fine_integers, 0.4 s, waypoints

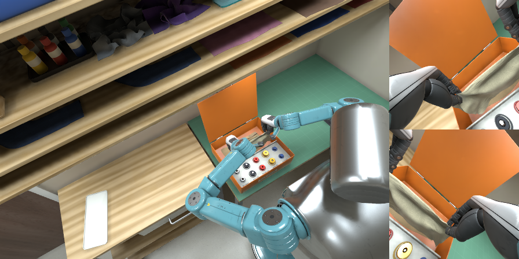R 454 -90 179, 0 0 -100, 100 -1 0, 0, tips 15 34 124, 21 49 125, 4 48 126. L 457 109 178, 0 0 -100, -100 0 0, 0, tips 15 -38 125, 23 -49 125, 4 -49 126. Base. Camera 24 395 1178, 54 -15 -83, -48 -86 -16
45435,-9038,17920,-22341,-22057,8,0,1514,3417,12396,2059,4950,12487,358,4755,12584,45672,10943,17795,-22202,22227,1,0,1490,-3772,12502,2263,-4946,12543,414,-4906,12624,0,0,0

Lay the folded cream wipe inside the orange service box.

44140,-9018,12455,-22340,-22052,-10,0,1657,4712,12000,2032,4237,12156,413,4293,12272,44471,10943,12474,-22207,22222,-17,0,1600,-5390,11940,2013,-3849,12104,468,-4224,12260,1,-9,0
